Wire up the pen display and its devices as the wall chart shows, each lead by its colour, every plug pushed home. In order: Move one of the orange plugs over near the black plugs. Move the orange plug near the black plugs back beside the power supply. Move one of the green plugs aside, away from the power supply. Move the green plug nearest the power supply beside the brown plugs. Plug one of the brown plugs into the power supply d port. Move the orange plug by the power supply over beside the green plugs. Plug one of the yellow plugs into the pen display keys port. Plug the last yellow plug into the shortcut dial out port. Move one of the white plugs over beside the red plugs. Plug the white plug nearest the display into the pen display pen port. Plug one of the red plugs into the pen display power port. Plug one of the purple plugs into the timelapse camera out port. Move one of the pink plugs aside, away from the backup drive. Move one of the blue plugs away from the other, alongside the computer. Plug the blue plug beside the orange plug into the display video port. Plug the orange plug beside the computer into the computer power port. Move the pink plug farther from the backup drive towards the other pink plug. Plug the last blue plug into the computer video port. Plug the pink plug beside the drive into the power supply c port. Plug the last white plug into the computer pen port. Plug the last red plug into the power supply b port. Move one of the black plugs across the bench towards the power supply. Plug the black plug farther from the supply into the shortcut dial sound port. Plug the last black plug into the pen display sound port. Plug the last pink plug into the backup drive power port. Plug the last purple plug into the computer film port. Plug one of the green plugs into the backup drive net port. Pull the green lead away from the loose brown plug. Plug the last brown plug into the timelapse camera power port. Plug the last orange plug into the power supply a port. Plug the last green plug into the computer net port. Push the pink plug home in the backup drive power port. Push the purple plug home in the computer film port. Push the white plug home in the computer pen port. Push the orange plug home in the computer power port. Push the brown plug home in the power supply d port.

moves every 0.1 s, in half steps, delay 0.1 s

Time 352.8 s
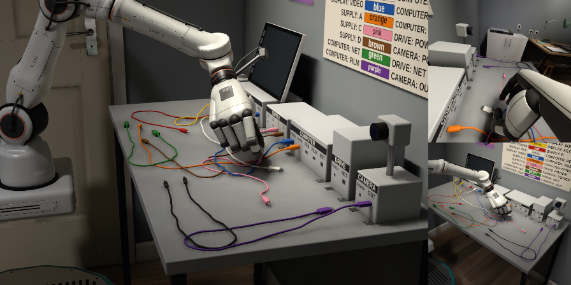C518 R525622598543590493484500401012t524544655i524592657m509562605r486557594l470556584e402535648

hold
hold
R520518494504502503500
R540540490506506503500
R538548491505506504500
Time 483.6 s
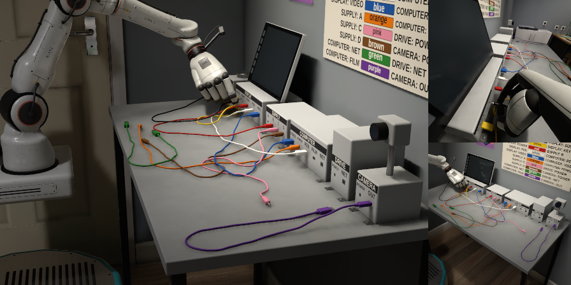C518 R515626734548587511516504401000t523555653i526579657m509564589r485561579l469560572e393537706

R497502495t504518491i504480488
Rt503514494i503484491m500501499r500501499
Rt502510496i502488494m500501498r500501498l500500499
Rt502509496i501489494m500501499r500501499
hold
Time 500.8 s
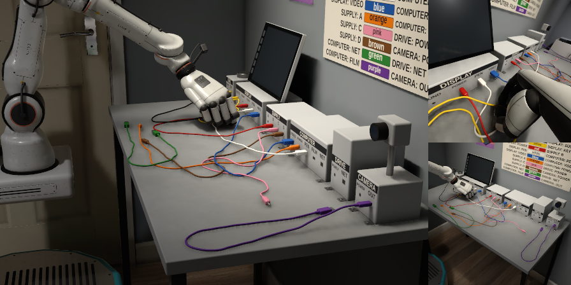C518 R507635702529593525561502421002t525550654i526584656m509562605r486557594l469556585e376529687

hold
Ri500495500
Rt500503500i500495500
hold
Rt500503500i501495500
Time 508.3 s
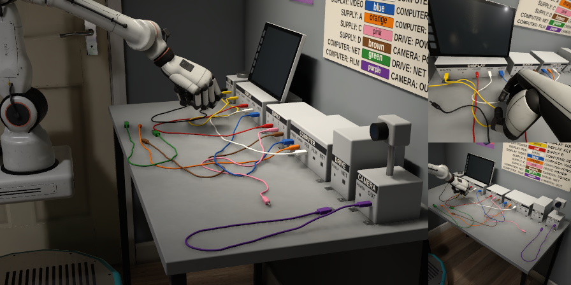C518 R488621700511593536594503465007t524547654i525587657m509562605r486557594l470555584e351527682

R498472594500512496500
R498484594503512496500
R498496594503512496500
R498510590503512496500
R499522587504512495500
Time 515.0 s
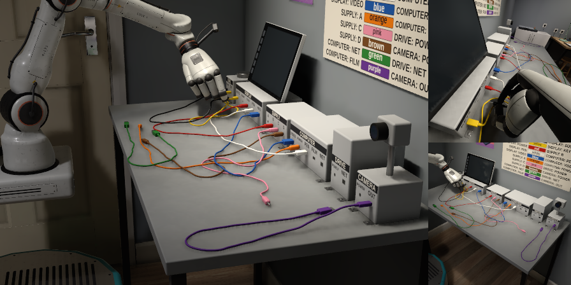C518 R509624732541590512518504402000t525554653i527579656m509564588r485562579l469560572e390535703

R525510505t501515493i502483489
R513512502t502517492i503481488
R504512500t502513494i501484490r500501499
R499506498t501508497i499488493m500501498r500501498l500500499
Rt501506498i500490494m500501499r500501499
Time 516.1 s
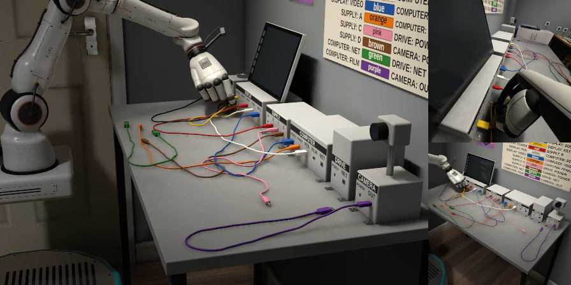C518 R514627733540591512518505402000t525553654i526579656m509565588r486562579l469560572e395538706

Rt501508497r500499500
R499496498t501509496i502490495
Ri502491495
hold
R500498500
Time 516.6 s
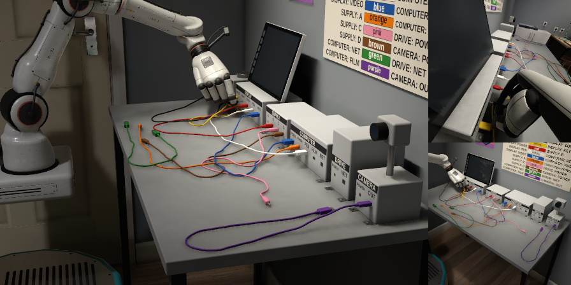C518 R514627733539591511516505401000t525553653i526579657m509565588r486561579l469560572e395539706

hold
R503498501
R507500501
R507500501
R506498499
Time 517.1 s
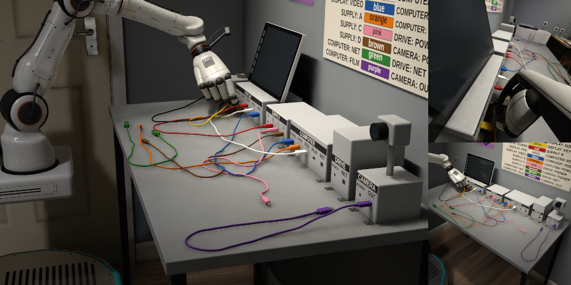C518 R515627733539591511516505401000t525553653i526579657m509565588r486561579l469560572e397539706

Rt501509496i502489494
Rt501511495i502487493
Rt502513494i503486492
Rt502516493i503484491
Rt503518491i504481488
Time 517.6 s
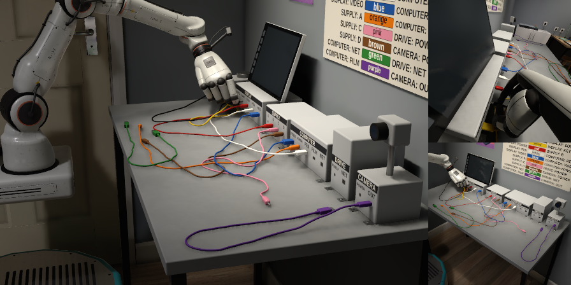C518 R516627733539591511516505401000t524554653i527579657m509565588r486561579l469560572e397540706

R506496503t503519491i503480488
R509496504t503517492i504482489
R508496502t504518491i505480488
Ri504479487
hold
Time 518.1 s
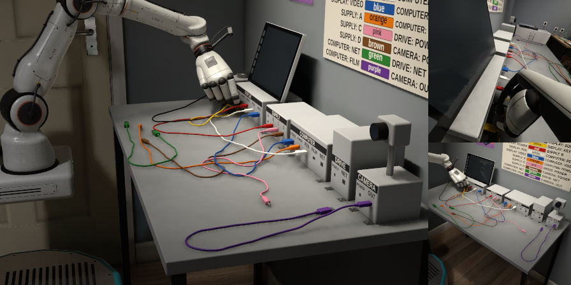C518 R517627734539591511516505401000t524555653i526579657m509565588r486561579l469560572e398540707

R504496503
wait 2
R508496502
R513496502
R511496503
hold
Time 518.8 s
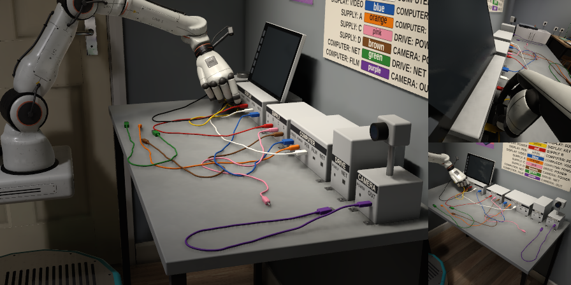C518 R517627734539591511515505401000t523555653i527579657m509565588r486561579l469560572e398541707

hold
R511496503
R514496504
R514496504
hold
hold
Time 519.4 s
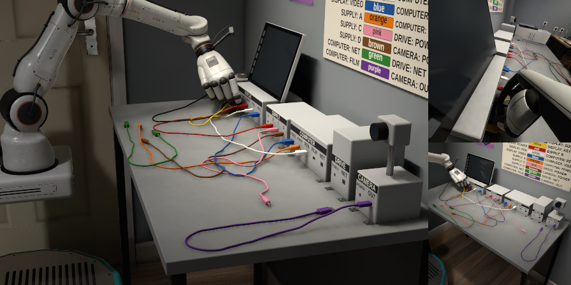C518 R518627734539591511515506401000t522555653i527580657m509565588r486561579l469560572e399541707

R514498504
R515498503
hold
R508496502
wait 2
R511496503
R511498503
hold
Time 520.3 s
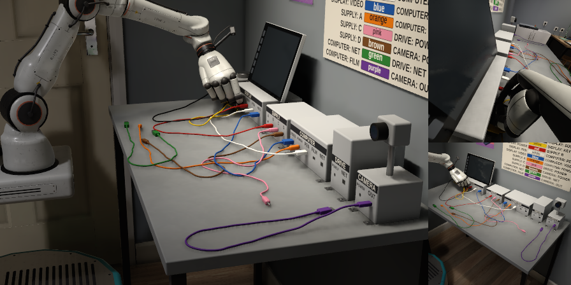C518 R519627734539591511515506401000t522555652i527579657m509565588r486561579l469560572e400541708

hold
R504498500t503509496i502489494
R501498497t500500499i500499500
R499498498t500499500i500501500
Rt500499500i500502500
Rt500499500i500502500
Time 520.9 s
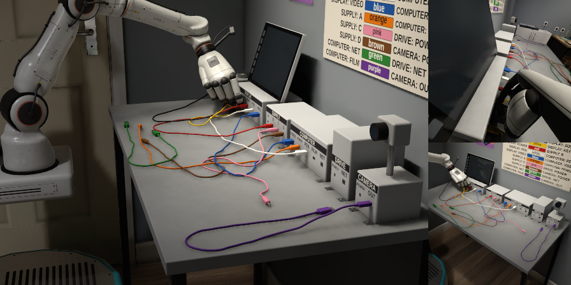C518 R519627734539591511516505401000t522553653i527581657m509565588r486561579l469560572e399541708

Rt500498500i499502500
Rt500496500i499504499
Rt501496500
Rt501496500
Ri500503501
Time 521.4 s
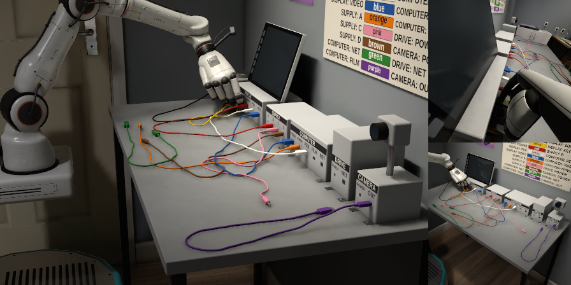C518 R519627735539591511516505401004t522549653i526584656m509565588r486561579l469560572e399541708

Rt500499500
Rt499501500i500503502
hold
hold
R477468492499500498500t500501500
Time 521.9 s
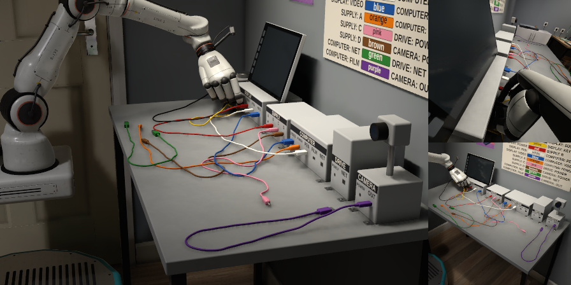C518 R519627735539591511516505401005t522549653i526585657m509565588r486561579l469560572e399541708

R451438485496502497500
R431432482496504497500t501501501m500499504r500499502l500499502
R427448478495504498500t501500501i499499499m500497510r500495505l501496504
R446452475495506498500t502499502m500497510r500497508l500498506
R473454476497508499500m499499510r500499505l502497505
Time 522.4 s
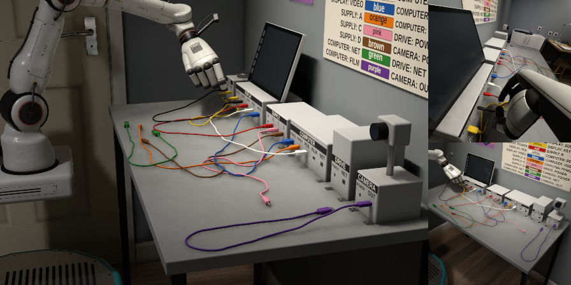C518 R504612729542590506513501401004t523549654i525586657m509562597r486557584l469557576e385533701

R491460480498506501500t501499501m499500507r500500504l501499507
R499468485498506501500m500500503r500500503l501499506
R501482490m500501503r500500503l500501504
Rr500500503l501500502
Rr500500503
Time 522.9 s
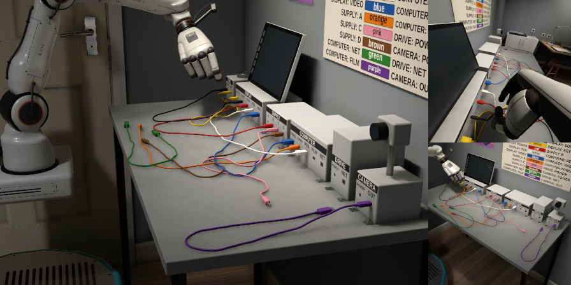C518 R503606726542591504509500400005t524548655i525586657m509562604r486558590l469556584e384533700

Rm500500501r500500503
R498498492500504500500t501498500i500501500r500500503
R493504454500520500500
R490510414500536500500
R487514396500544500500t500499500
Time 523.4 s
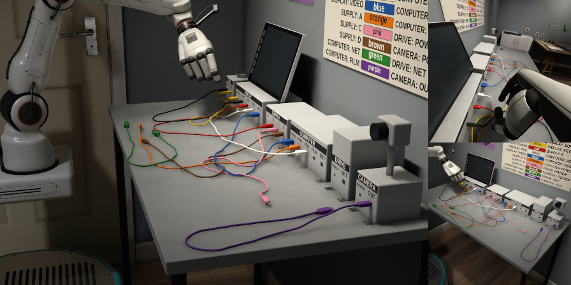C518 R502607716542591498495500400007t525546655i525587657m509562605r486557594l470555584e385533699

R487512396500548500500
R489512395500548500500
R490514392498548501500
R488514393498548501500
R489512399498546501500
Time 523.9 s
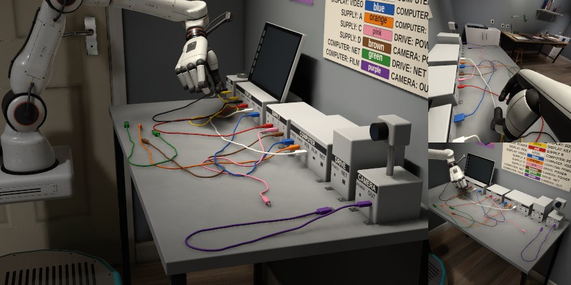C518 R499611687538591480452501412007t525546655i525587657m509562605r486557594l470555584e392535695

R492506439498528501500
R498502479498510501500
hold
hold
B500499500
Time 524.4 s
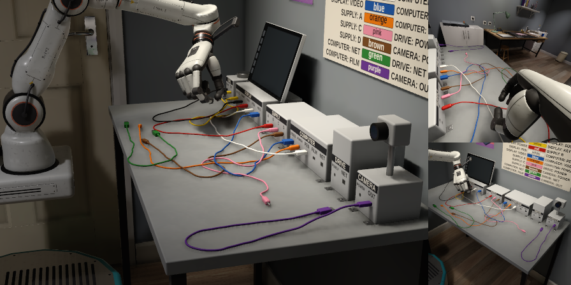C518 R499612679534591475442500419007t525546655i525587657m509562605r486557594l470555584e396536694

B500494500
B500484500
B500472500
B500462500
B500453500
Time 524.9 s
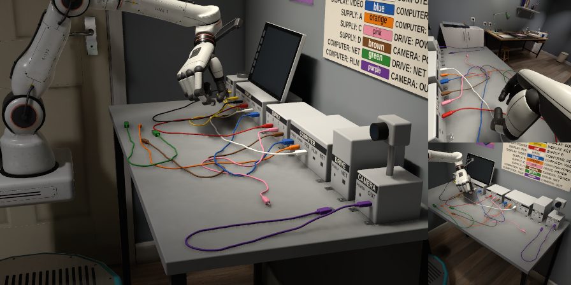C518 R501612668534590475442500419007t525546655i525587657m509562605r486557594l470555584e398536683

B500446499
B500440499
B499436500
B499434500
B500435499
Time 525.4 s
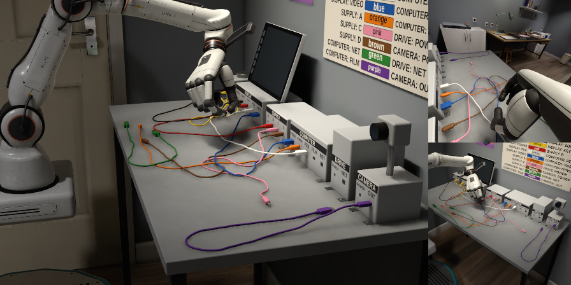C518 R508612636534591475442500419007t525546655i525587657m509562605r486557594l470555584e406536651

B500438499
B500443500
B500450500
B500459500
B500469500
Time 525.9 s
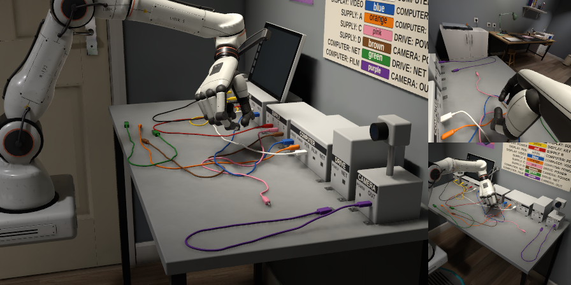C518 R515612607534591475442500419007t525546655i525587657m509562605r486557594l470555584e412536623

R496498502 B500480500
B500491500
hold
hold
hold
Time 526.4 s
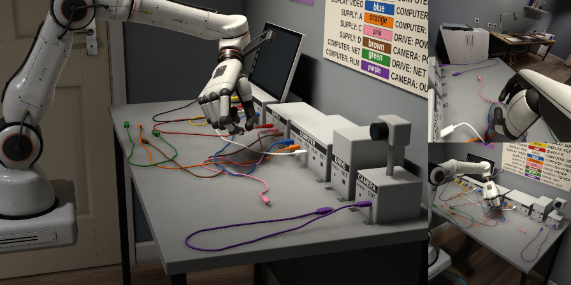C518 R516612602534591475442500419007t525546655i525587657m509562605r486557594l470555584e413536618

hold
R504508457500520500500
R513516414500540500500
R517520393500548500500
R516514394500550500500
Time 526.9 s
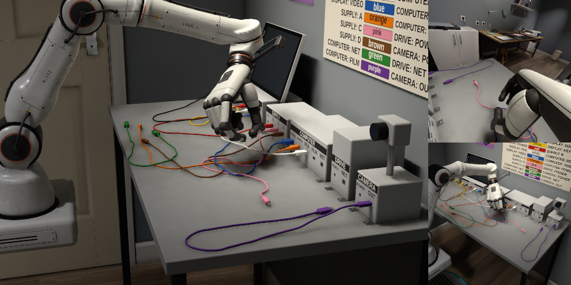C518 R518615587527591468424500435008t525546655i525587657m509562605r486557594l470555584e423541615

R514514395500550500500
R514518399499546498500
R511522415499540498500
R510524433499532498500
R507520451497522499500
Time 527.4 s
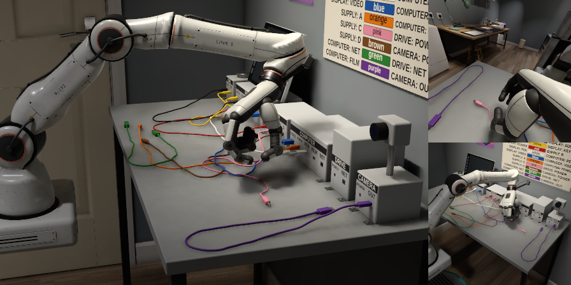C518 R522620563513591461404500470008t525546655i525587657m509562605r486557594l470555584e441556604

R503516464497514499500
R502506483499508498500
R500500496
hold
hold
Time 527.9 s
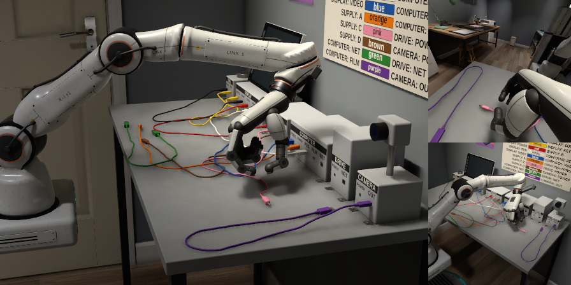C518 R522622558510591459403500478008t525546655i525587657m509562605r486557594l470555584e445560602

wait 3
R496498502
hold
R498498501
hold
hold
R503518476502502499500
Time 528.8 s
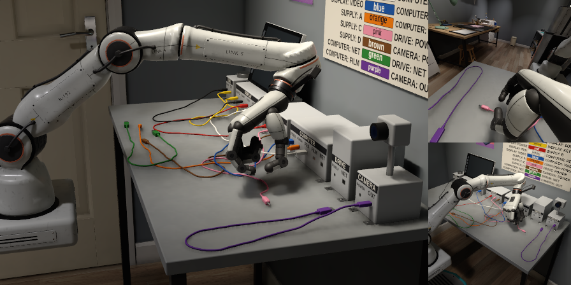C518 R522622558510591459403500477008t525546655i525587657m509562605r486557594l470555584e444560602

R507536453502506499500
R507542453502506499500
R504536470501504497500
R500528484501502497500
R499522494
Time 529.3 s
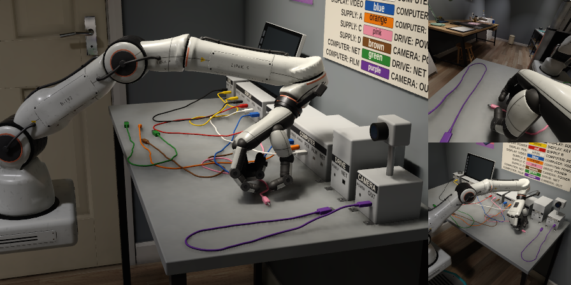C518 R524631549509591460402501482008t525546655i525587657m509562605r486557594l470555584e448565597

R500516500
R498514501
hold
hold
hold
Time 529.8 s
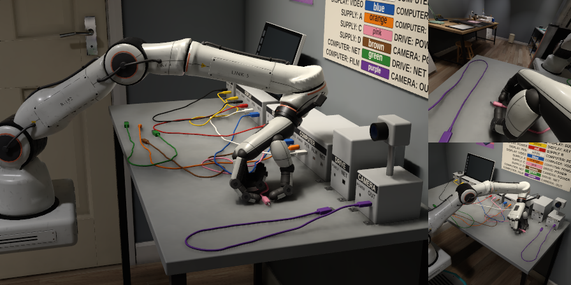C518 R524635549509591460402502481007t525546654i525587656m509562605r486557594l470555584e448565597

Rt499505500i500495500
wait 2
Rt500503500i500496500
Ri500496500
Rt500500499i500498499r500500499
Rt501508496i502491495m500500497r500500496l500501498
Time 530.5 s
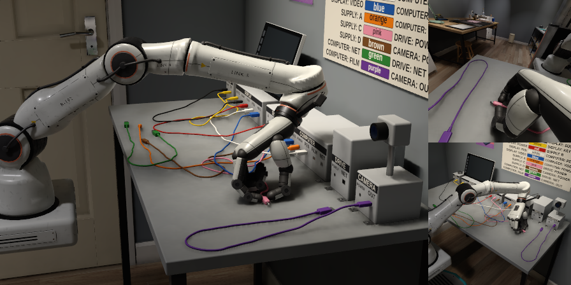C518 R524635549509591460402502481000t524551654i526581657m509562605r486557594l470555584e448565597

Rt502516491i503484490m500500495l501500496
Rt502517492i503484491r500500496l501501496
Rt502514494i503486493m500500495r500500496l501501496
Rt501510496i502490495m500500496r499500496l501501496
Rm500500496r499501496l500501497
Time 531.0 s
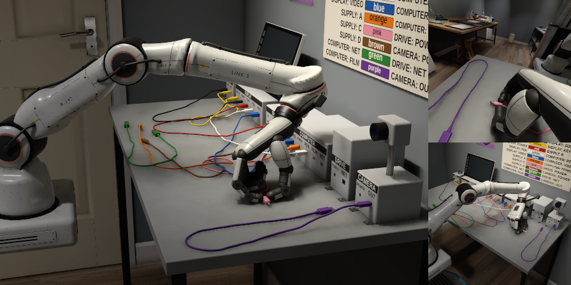C518 R524635549509591460402502481000t525552653i526580656m509562598r486557588l470557579e448565597

Rt501509496i501491495m500500496r500501496l500501497
R503486496500494500500i501491496m500500496r500501496l500501497
R508464489500484500500t501511496i502489495m500500496r500501496l500501497
R512454480499476498500t501508497i502492496m500500496r499501496l500501497
R515468474499470498500t501509496i502491495m500501497r499502498
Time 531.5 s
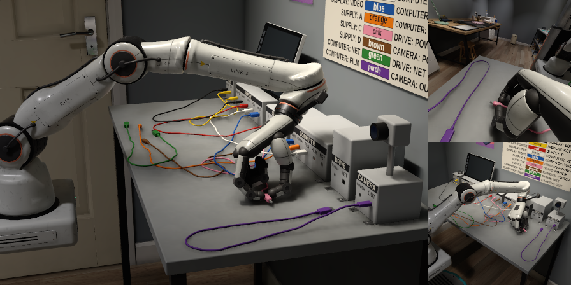C518 R526630547513591461404502473000t524552654i526580656m509562592r486558582l469558574e446562598

R517486473498466501500t501511495i502489494m500502498r500502498l500501499
R518492474497464499500t502513494i502487493r500502499
R515490481499464498500t502515493i503485492m500501499
R508490489499464498500t502517491i503483490
R503492496499464498500t503519490i503481489
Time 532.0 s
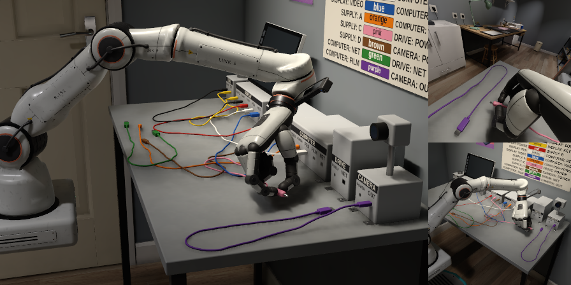C518 R531627541524591466417502444000t524552654i527580656m509564589r486560579l469560572e438553598

R497492504499464498500
R495492507500464500500
R494494510502464499500
R494494510502464499500
R492494511500466500500
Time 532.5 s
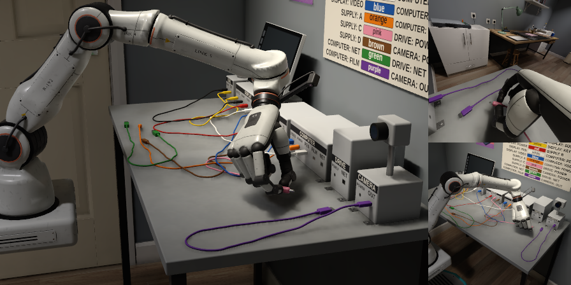C518 R532626543535591477441502420000t525552654i529579656m509564589r486561579l469560572e425542600

R495494512500466500500
R496494514500464500500
R499492514500464500500
R503492519499466498500
R510494522499464498500
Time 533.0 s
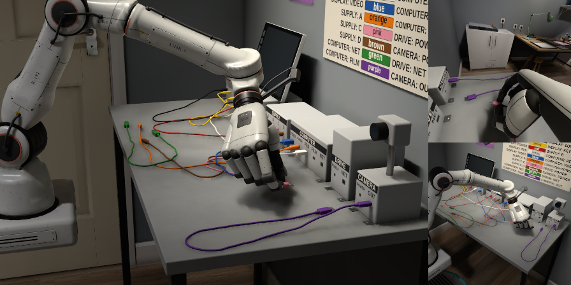C518 R532625547540591489470502405000t525552654i529579656m509564589r486561579l469560572e414536601

R513494525500464500500
R516494525500466500500
R517492527499464498500
R517494527499466498500
R512494523500472500500
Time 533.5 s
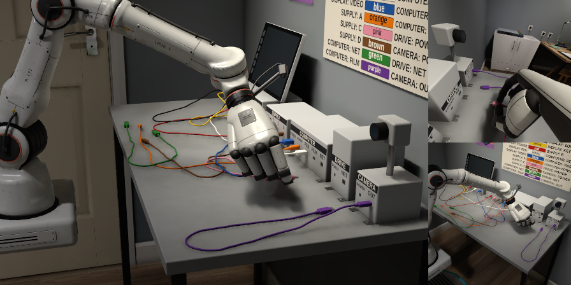C518 R536624555542591502504500400000t525552654i529579656m509564589r486561579l469560572e408533601

R509496516500480500500
Rt504519490
hold
Rt503515493i500485491r499501499l500500499
Rt503511495i499489493m500501498r499502498
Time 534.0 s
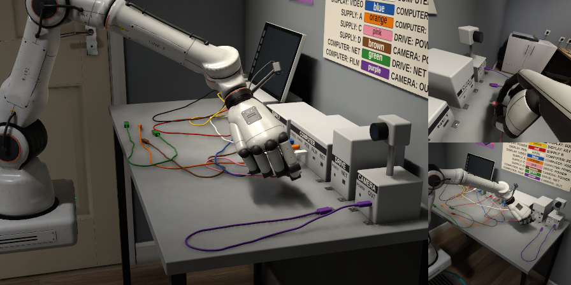C518 R538624558541591507515500401000t525552654i529579656m509564589r486561579l469560572e406532601

R519502506t503507497i499492495
R556508515500504500500m500500499r500501499
R572512520500506500500i501493496m500499501
R561510517t501509496i501492496r500500501l501500501
R541504509499502498500t501512495i502490495m500500501
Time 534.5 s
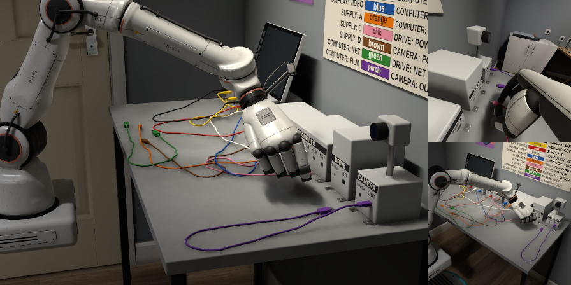C518 R549626561541591506513501401000t527552654i526580656m509564588r486562578l468560571e418538601

R529502507499502498500t501514493i502488493m500500501
R518500504t502516493i503486492
Rt502513494i503488493
Rr500500499
Rt501508497i501492496m500501499l500500499
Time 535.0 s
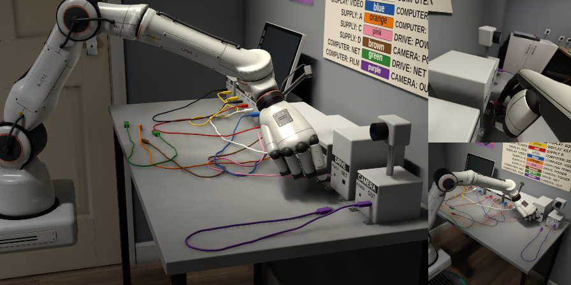C518 R555627563541591505512500401000t526552654i527580656m509564589r486562579l468560572e422540601

Rm500500499
R500498500500494500500l501500500
R504498500498482501500t501508496m500500501
R506498499499480503500
R502496499501488502500t501509496
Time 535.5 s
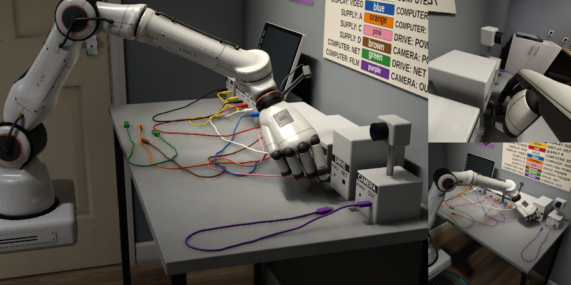C518 R556627563540591507520499402000t526552654i526580656m509564588r486562579l469560572e422540600

hold
Rt501508496
R498498501
hold
R501498502
R502498504
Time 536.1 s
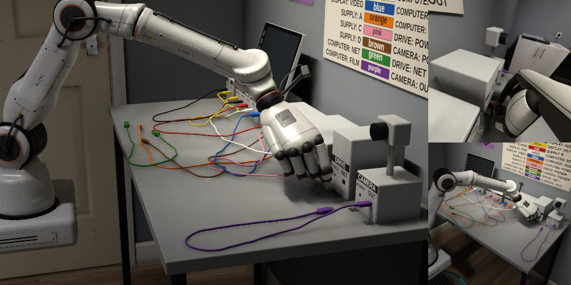C518 R556627563539591509523500403000t526552654i526580656m509565589r486562579l469560572e421540600

hold
R498498501
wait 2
R504498500
R510498501
R508498502
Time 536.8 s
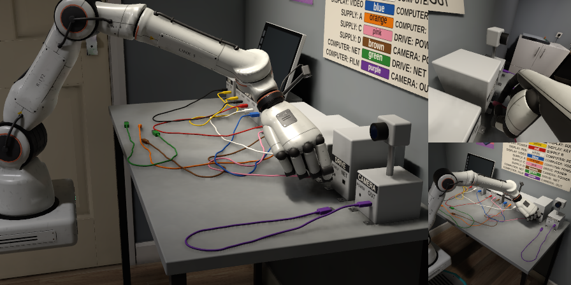C518 R558627563539591509523500403000t526552654i526580656m509565589r486562579l469560572e423541600

Rt501509496
Rt501511495i502489494
Rt501513494i502487493
Rt502517492i503484491
R503498501t503519491i504483490
R504498503t503519490i504482489
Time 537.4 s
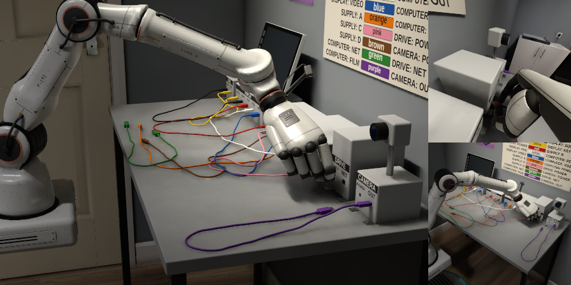C518 R558627563539591509523500403000t525552654i526580656m509565589r486562579l469560572e423541600

hold
hold
R506498503
R512498505
hold
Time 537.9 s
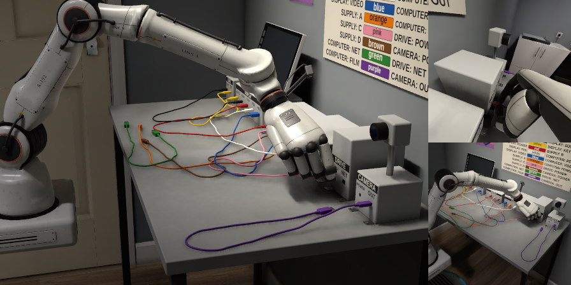C518 R559627563539592509522500403000t525552654i526580656m509565589r486562579l469560572e424541600

R507498505
hold
hold
R510498506
R514498509
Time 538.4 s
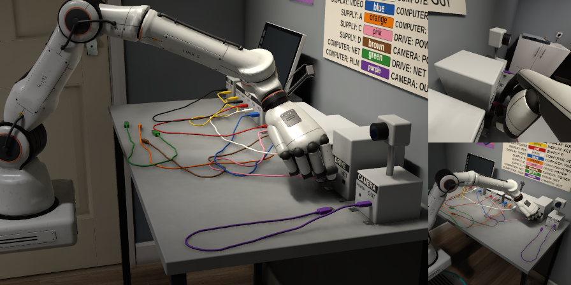C518 R559627563539591509522500402000t524552654i526580656m509565589r486562579l469560572e424541600

hold
hold
R506498506
hold
hold
R508498507
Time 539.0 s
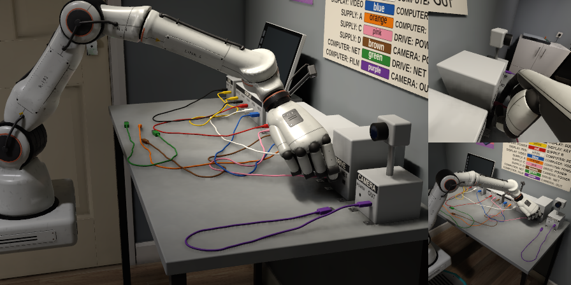C518 R560627564539591509522500402000t524552654i526580656m509565589r486562579l469560572e425542600

R510498506
hold
hold
R505498504t502510496i502490495
R500498500t501500500i500499500
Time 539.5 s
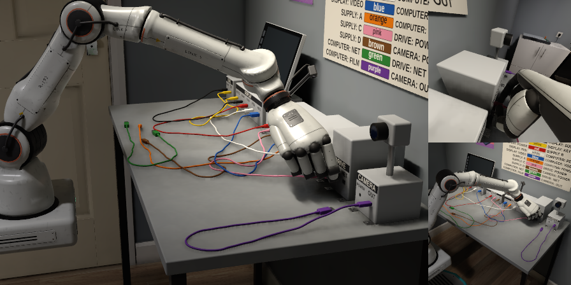C518 R560627564540591509522500402000t524552654i526580656m509565589r486562579l469560572e425542600

R498498501t500499500i500501500
Rt500498500i500502500
Rt500498500i500502500
Rt500497500i500502500
Rt500497500i499503500
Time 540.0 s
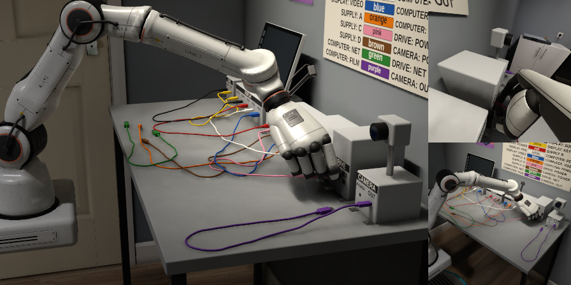C518 R561627564539591509523500403004t524549654i526583657m509565589r486562579l469560572e425542600

Rt500499500
Rt500499500i499503500m500498506r500498505l501498505
Ri500502500m500497510l500498504
Rt501499501m500497511r500497510l501497508
Rm500500509r500499506l500499503
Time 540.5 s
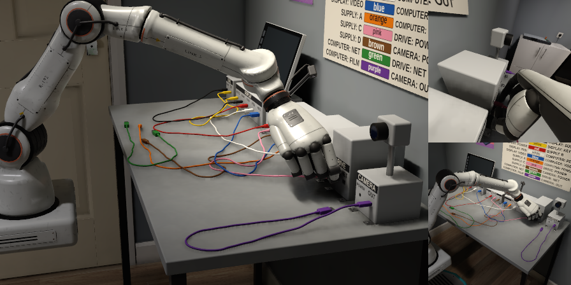C518 R560627564539591509523500403006t524547654i525587657m509561599r486559585l469557577e425542600

Rm500500503r500501505l502497505
Rm500500503r500500503l501498504
R492490498t500497500i500503500m499500503r500500503l501499505
R467460493l500500502
R439434483501500497500r500499502l500501502
